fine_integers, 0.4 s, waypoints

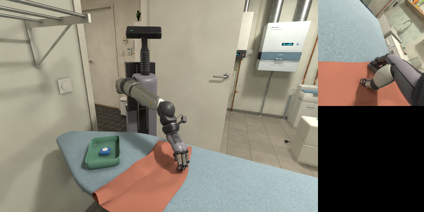R 717 -54 893, 0 0 -100, 100 7 0, 35, tips 13 15 104, 18 63 106, 3 63 105, -10 63 102. Camera 1124 -288 1279, -88 33 -33, 34 94 1
71701,-5402,89273,-21360,-23012,-27,3516,1261,1514,10399,1755,6261,10565,317,6320,10508,-1038,6335,10210

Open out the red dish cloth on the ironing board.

72048,-2605,89166,-21019,-23310,-14,3597,1253,1510,10399,1797,6380,10608,320,6342,10514,-1035,6341,10207
